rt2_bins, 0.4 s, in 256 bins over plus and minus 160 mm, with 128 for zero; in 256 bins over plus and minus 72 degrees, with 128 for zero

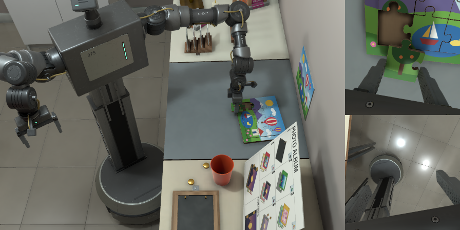R 413 -366 1419, 0 0 -100, 0 -100 0, 110. L 353 519 948, 0 0 -100, 86 -51 0, 55. Base. Camera 1416 -296 2557, -57 25 -78, 49 87 -8

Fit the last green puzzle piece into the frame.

0 128 128 128 128 128 128 0 129 160 120 127 128 137 140 128 128 128
